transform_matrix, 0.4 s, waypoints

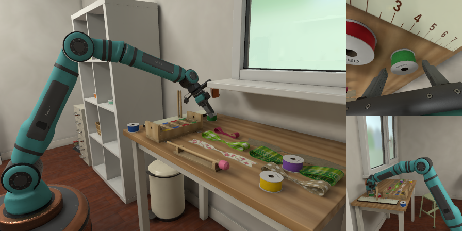R 932 -289 37, 35 -42 -84, 77 64 0, 78. Base. Camera 47 -1119 354, 58 77 -26, 79 -61 -4
matrix: -0.539 0.766 0.351 0.932 0.640 0.643 -0.420 -0.289 -0.547 -0.002 -0.837 0.037; gripper: 0.078
base: 0.000 0.000 0.000

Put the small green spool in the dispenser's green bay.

matrix: -0.541 0.764 0.350 0.932 0.645 0.645 -0.410 -0.289 -0.539 0.004 -0.842 0.037; gripper: 0.055
